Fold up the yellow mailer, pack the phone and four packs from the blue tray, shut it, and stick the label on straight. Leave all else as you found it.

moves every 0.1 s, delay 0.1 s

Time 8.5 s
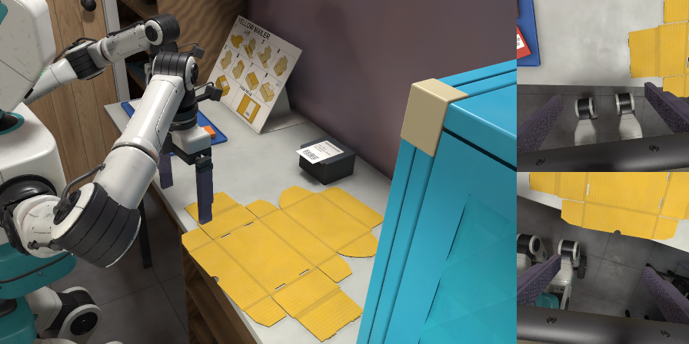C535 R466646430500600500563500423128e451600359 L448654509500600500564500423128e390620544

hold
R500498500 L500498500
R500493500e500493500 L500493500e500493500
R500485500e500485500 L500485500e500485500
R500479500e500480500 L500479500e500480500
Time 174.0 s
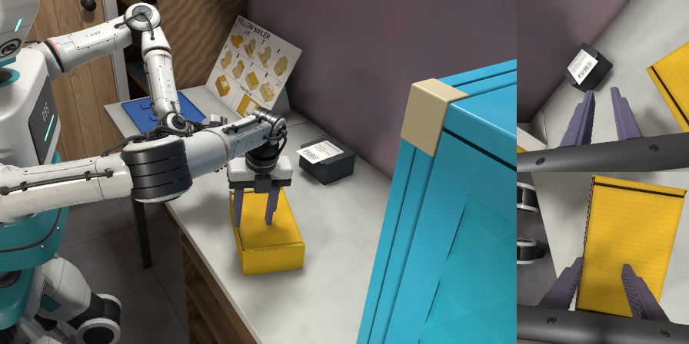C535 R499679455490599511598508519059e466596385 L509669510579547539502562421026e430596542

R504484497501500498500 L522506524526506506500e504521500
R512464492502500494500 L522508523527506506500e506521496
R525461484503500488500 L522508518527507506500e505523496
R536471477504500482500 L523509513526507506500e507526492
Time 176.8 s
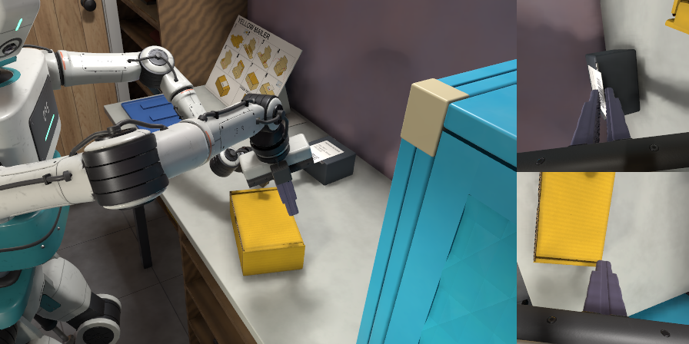C535 R520659441527594520593469518000e461583366 L537677527581524553480597487000e437618533

hold
L498505499
L497503498
L496501497
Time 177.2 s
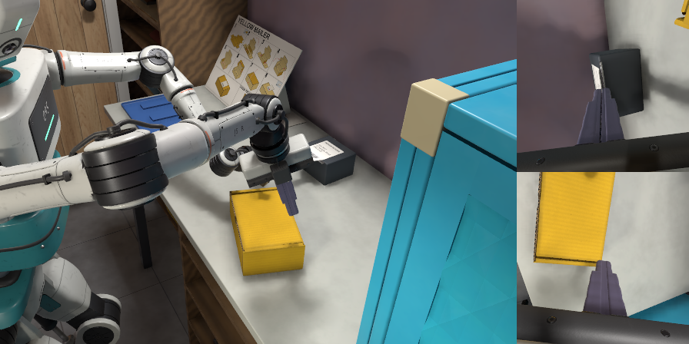C535 R520659441527594520593469518000e461583366 L537677527581524553480597487000e437618533

L494498496
L491493494e500490502
L489487492
L492482495
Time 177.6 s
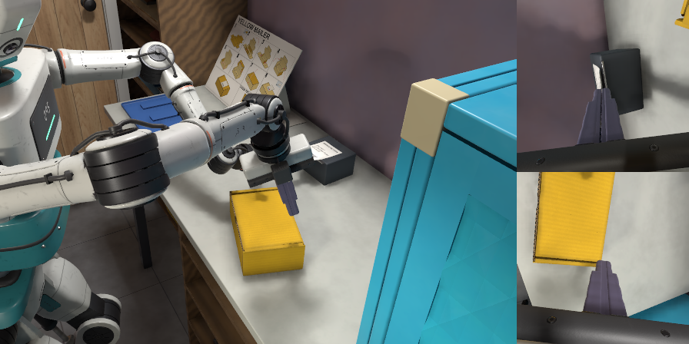C535 R520658441527594520593469518000e461583366 L534674525581525553479597486000e436615534

L495480497
L493475490500501500500
L488470479500503500500
L484475467500505500500e501482497
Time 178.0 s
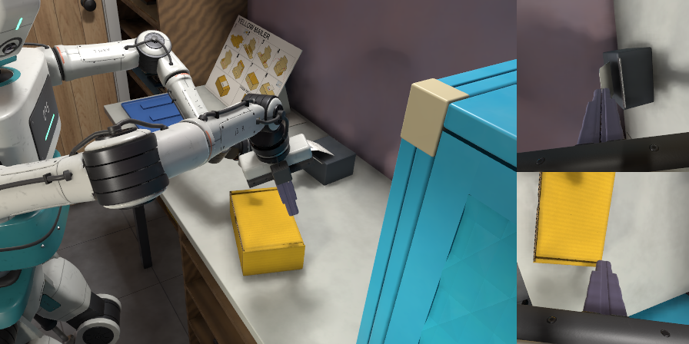C535 R520659441527594520593469518000e461583366 L531665522582526551478597486000e435610536

L479489456500506500500e504488491
R500500500 L476499449500508500500
L475501448500508500500
L475500448500508500500
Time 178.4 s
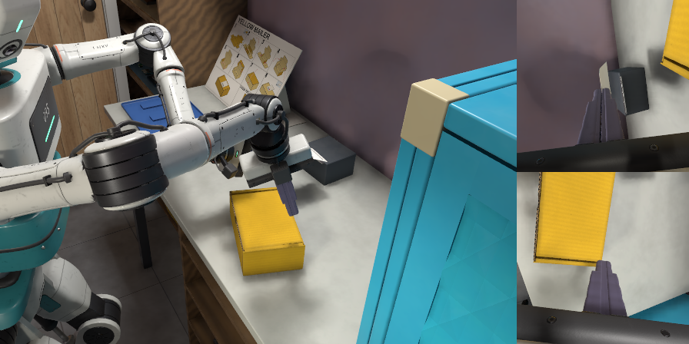C535 R520659441527594520593469518000e461583366 L519660499588526541476597489000e437605532

L475501447500508500500e510501477
L475501447500508500500e510501475
L475500448500509500500e509503474
L475501448500509500500e508505473
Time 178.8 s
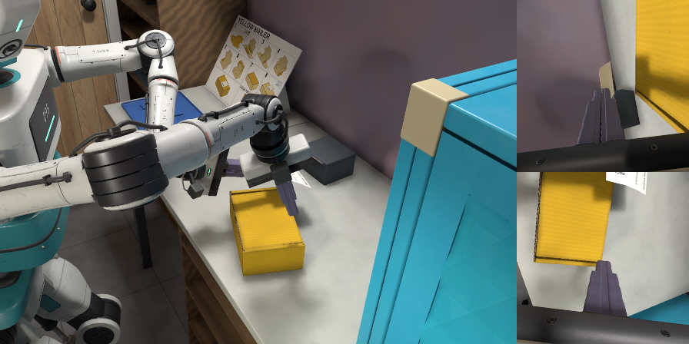C535 R520659441527594519593469518000e461583366 L509660478592526530475596492000e440606524

Re500499500 L475501448500508499500e508506469
L480506456500507500500
L490515469500505500500
L496523483500503500500
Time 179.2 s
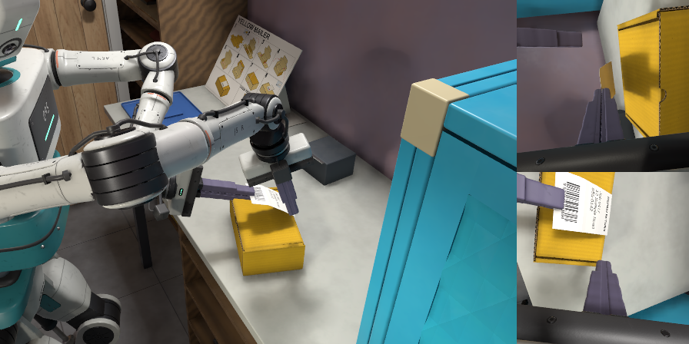C535 R520659441527594519593469518000e461583366 L499662458595526520475597495000e444609511

L497521493500502500500
L496518498
L496515499
R501506513 L496513499
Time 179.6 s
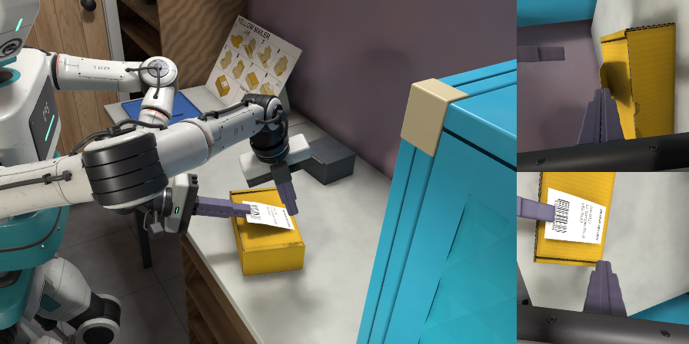C535 R520659441527594519593469518000e461583366 L498671454595526518475597495000e444616507

R502518536 L497511500
R501521540500501500500 L498508501
R500511521
hold
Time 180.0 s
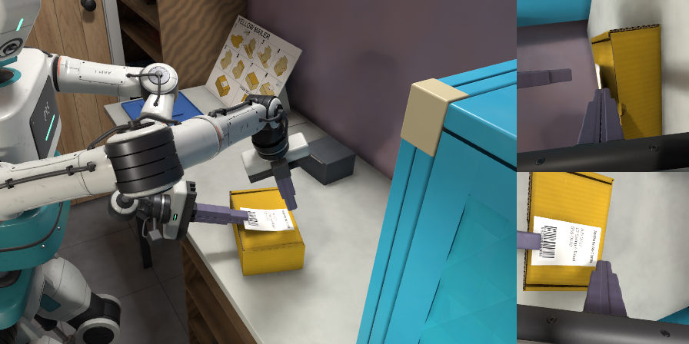C535 R520665454527594519594470517000e464587378 L497675455595526518475597495000e444619506

hold
L500500500
R500504503
R499511508e501502510 L501500499
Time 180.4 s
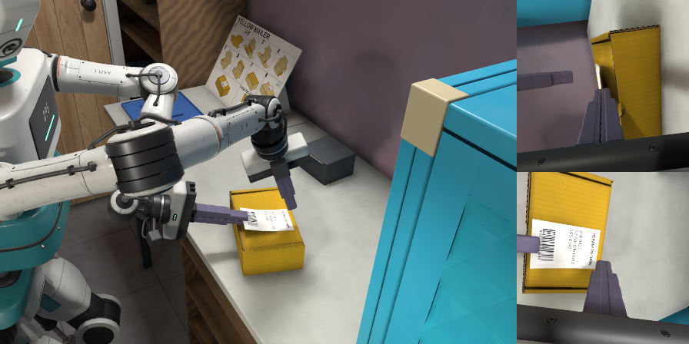C535 R520666454527594519594469517000e464588378 L496675454595526518475597495000e444619506

R498517512 Le501496497
R498519513 L501500499
R498518509500501500500 L501500499
R499516504
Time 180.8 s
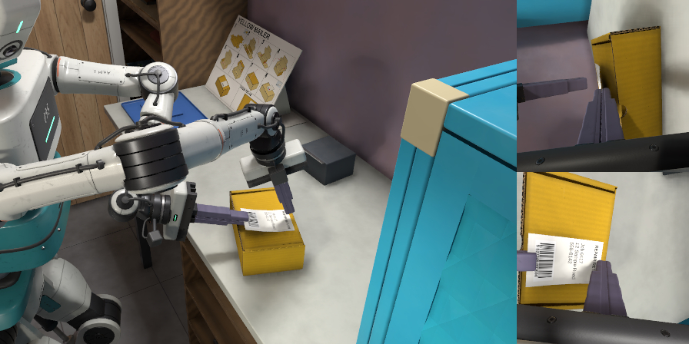C535 R520673459527594519594469517000e465590382 L497675454595526517475597495000e444618505

R500514501
R500512500
R500508500
R499504500
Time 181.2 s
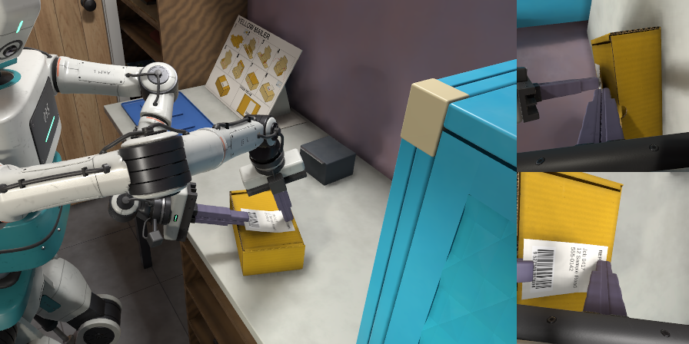C535 R520678460528594519594469516000e466593384 L497675454595526518475597495000e444618505

hold
hold
hold
L500500500500501500514
L500500500500500500509
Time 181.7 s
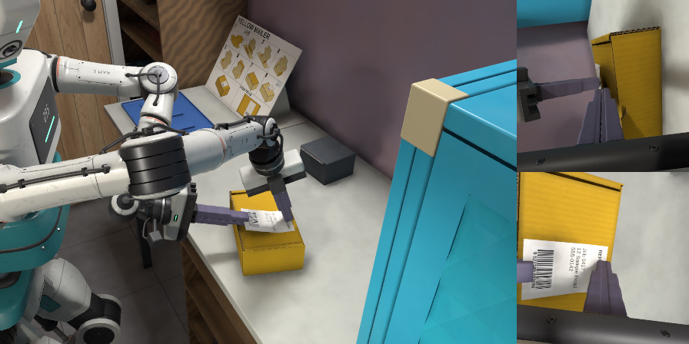C535 R520678460528594519594469516000e466594384 L497675454595526517475597495000e444618505

L500500500500500500500
hold
hold
hold
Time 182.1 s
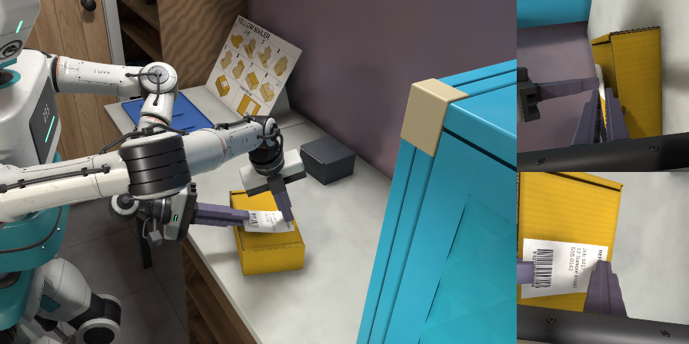C535 R520678460528594519594469516000e466594384 L497675454595526517475597495014e444618505

hold
hold
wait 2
L492499500
L477496498
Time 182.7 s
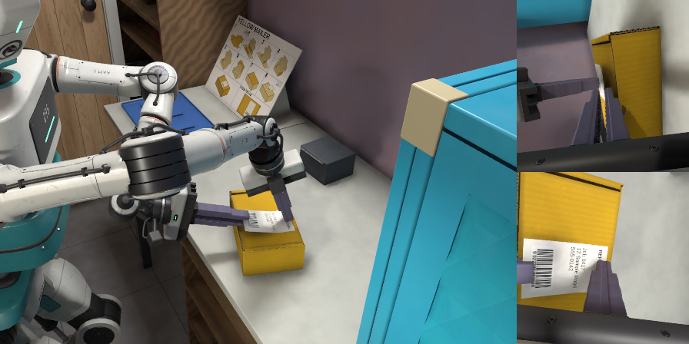C535 R520678460528594519594469516000e466594384 L497675454595526517475597495008e444618505

R499500500 L468495503
R497495500 L470496514
R491493499e498490496 L473497522e498498512
R483496497e497486492 L473498524e501482500
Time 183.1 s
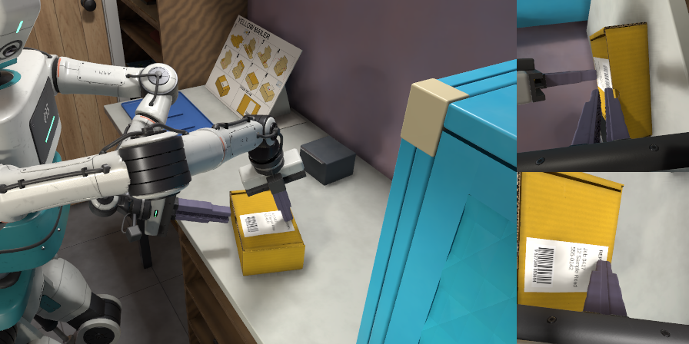C535 R519677460527594519594469517000e465592383 L484674458595526517474597495008e444619508

R482502496 L480498520e503470485
R491508497 L491499510e502479487
R498508499
R500505501
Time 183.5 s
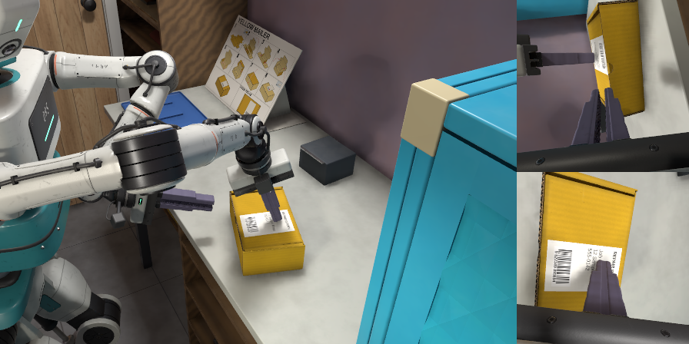C535 R513679458528594519594469516000e465590381 L477673464595526516475597496008e444610504

R499500501
R498494500
R491492499
R481495497
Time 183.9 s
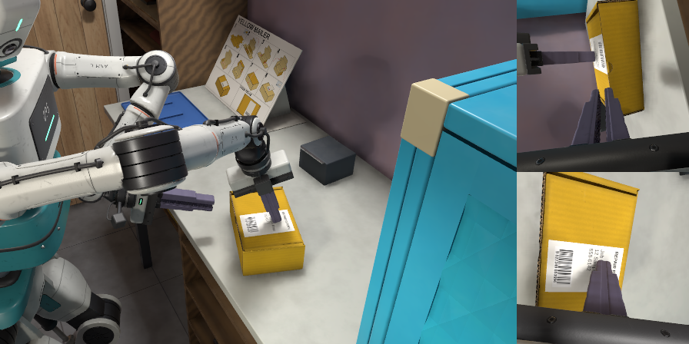C535 R512677458528594519594469516000e464588380 L477673464595526517475597495008e444611504

R481503496
R491508498
R498509500
hold
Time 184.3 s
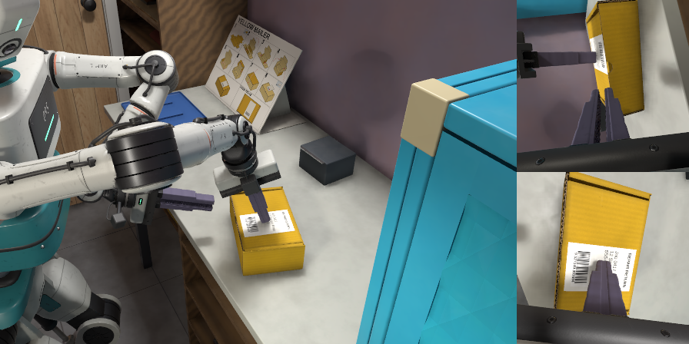C535 R506679457528594519594469516000e464588378 L477673464595526517475597495008e444611504

R499499500
R498494500
R491492498
R481495496e496488495
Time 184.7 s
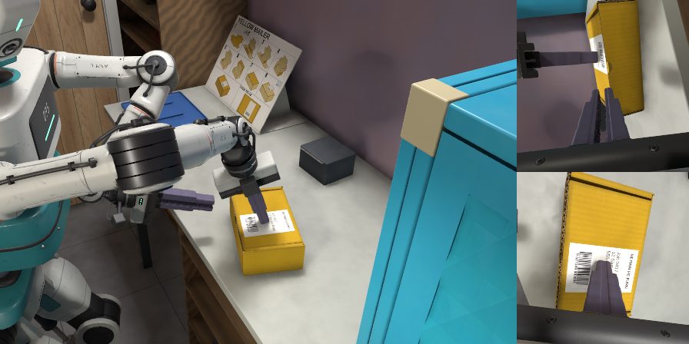C535 R505677457528594519594469517000e464586377 L477673464595526517475597495008e444611504

R481502496
R491508498
R498509500
hold
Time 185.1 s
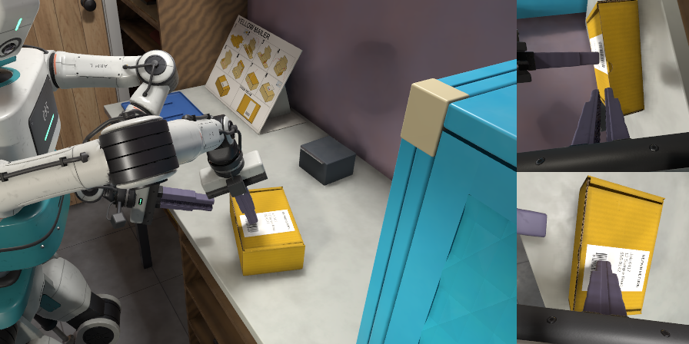C535 R499678456528594519594469516000e463584376 L477673464595526517475597495008e444611504

R499498500
R498493500
R498491500
hold
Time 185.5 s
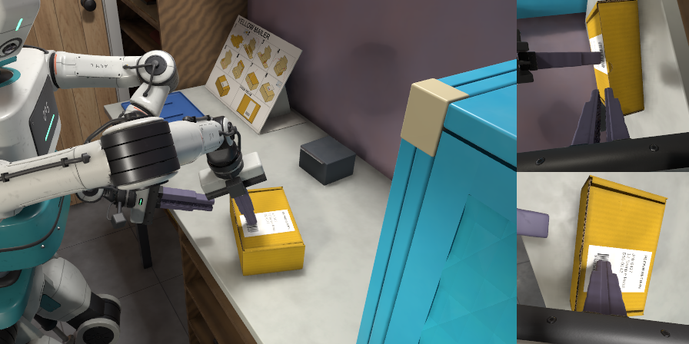C535 R499678456528594519594469516000e463584376 L477673464595526517475597495008e444611504

hold
hold
R503481491500500500540 L500500500500500500540
R507464480500500500540 L500500500500500500540
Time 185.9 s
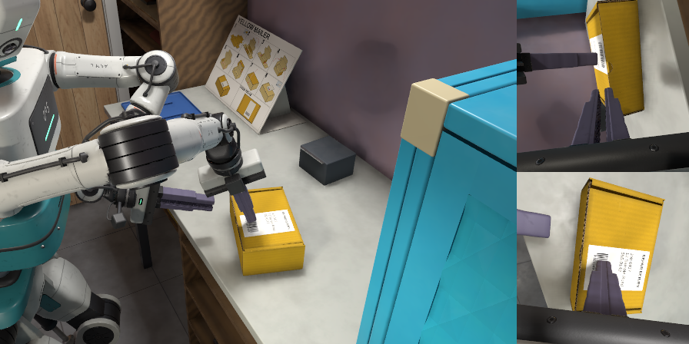C535 R498676455527594519594470517000e462582374 L477673464595526517475597495008e444611504

R511467467500500500540e489486467 L500499500500500500540
R514477458500500500540e488492462 L500500500500500500540
R516481454500500500540e487497460 L500500500500500500540
R515481453499500501540 L500500500500500500540
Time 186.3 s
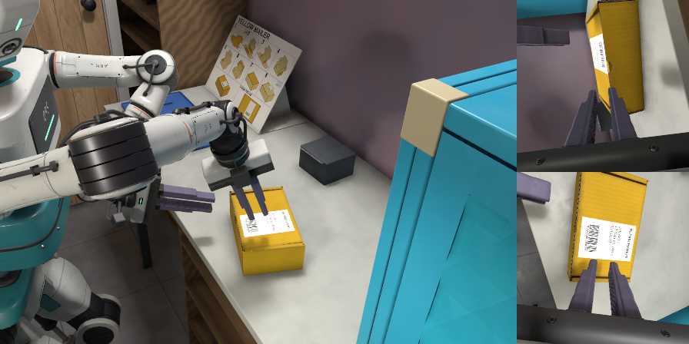C535 R503663442528594519594469516030e458578362 L477673464595526517475597495029e444610504

R515481454499500500532 L500500500500500500532
R515483457 L500500500
R509490474
R503497492
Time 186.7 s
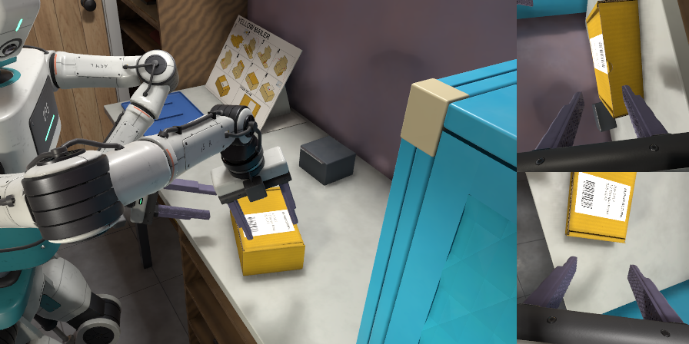C535 R510654420528594519594469516080e451580344 L477673464595526517475597495080e444610504

R500500500
hold
hold
hold
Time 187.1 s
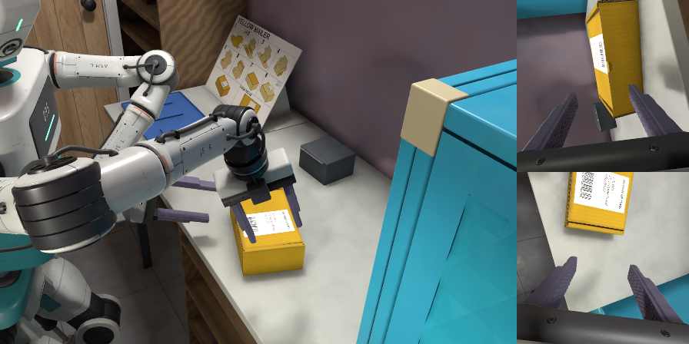C535 R510654420528594519594469517080e451580344 L477673464595526517475597495080e444610504

hold
hold
hold
hold
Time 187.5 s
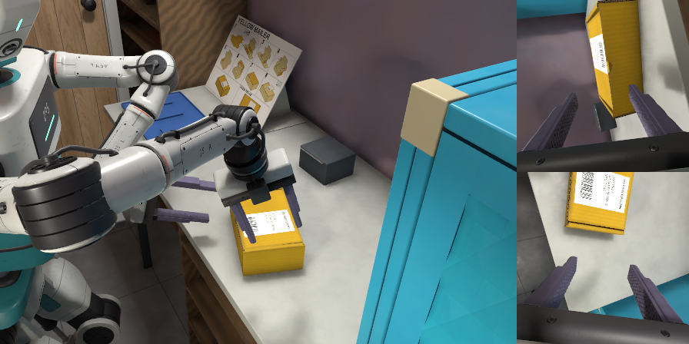C535 R510654420528594519594469517080e451580344 L477673464595526517475597495080e444610504

hold
hold
hold
hold
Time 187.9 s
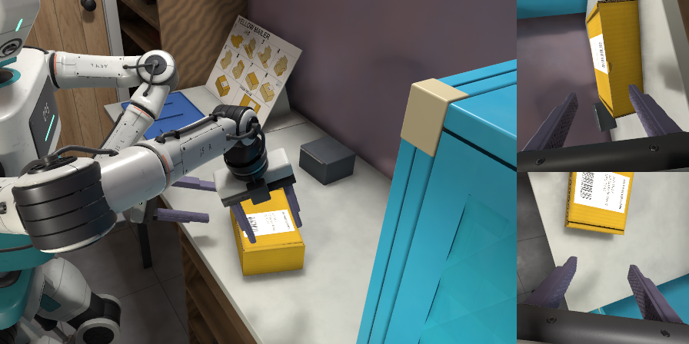C535 R510654420528594519594469517080e451580344 L477673464595526517475597495080e444610504

done
